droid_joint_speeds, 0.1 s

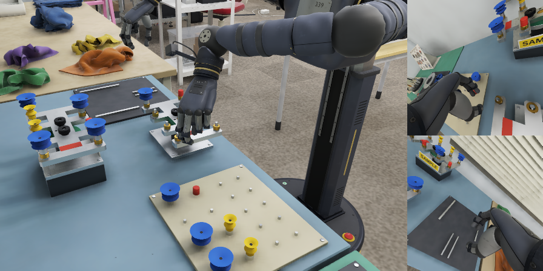R joints 114 74 -112 112 -108 60 -136, 537 -349 183, 0 0 -100, 100 0 0, 37, tips 15 21 124, 24 72 125, 6 73 125, -10 40 66, -21 39 59. L joints 97 27 -107 95 60 -88 111, 599 144 106, 0 0 -100, -77 -63 0, 26, tips 15 -26 124, 24 -67 125, 7 -67 125, -10 -40 66, -21 -39 59. Torso joints 651. Base. Camera 934 791 547, -42 -74 -52, -87 49 1

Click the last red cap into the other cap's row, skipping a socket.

[-0.02, 0.00, -0.01, 0.00, -0.02, -0.03, 0.01, 0.62, 0.000, 0.000, 0.000, 0.000, 0.000, 0.000, 0.000, 0.000, 0.000, 0.000, 0.000, 0.000, 0.000, 0.000, 0.000, -0.18, 0.18, -0.04, -0.40, -0.04, 0.06, 0.14, 0.73, 0.000, 0.000, 0.000, 0.000, 0.000, 0.000, 0.000, 0.000, 0.000, 0.000, 0.000, 0.000, 0.000, 0.000, 0.000, 0.011, 0.000, 0.000, 0.00]
